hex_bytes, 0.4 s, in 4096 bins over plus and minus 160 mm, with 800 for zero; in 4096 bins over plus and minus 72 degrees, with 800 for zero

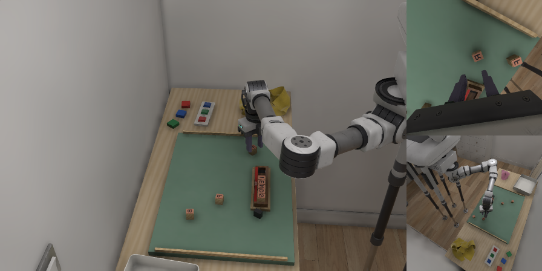R 139 1046 1248, 1 100 -1, 87 -1 48, 35. Base. Camera 1980, -2 62 78, 100 4 0

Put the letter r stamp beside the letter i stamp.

9828BE8AD7FA7FF6FFAF2800800800
